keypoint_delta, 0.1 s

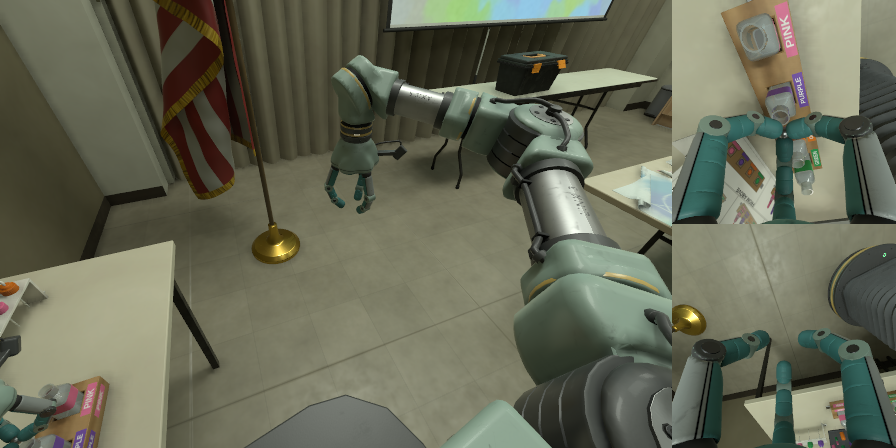R 39 377 530, 0 100 0, -44 0 -90, 35, tips 0 -26 146, 22 13 146, -22 13 146. L -469 529 127, 0 100 -1, 82 0 57, 6, tips 0 11 130, 10 -5 131, -10 -5 131. Base. Camera 661, 0 64 77, 100 0 0

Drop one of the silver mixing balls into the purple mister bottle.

R500500500500500500500500500t500500500i501500500m499500500 L500516500494501496504501504t500494495i488506491m513507490 B500500500
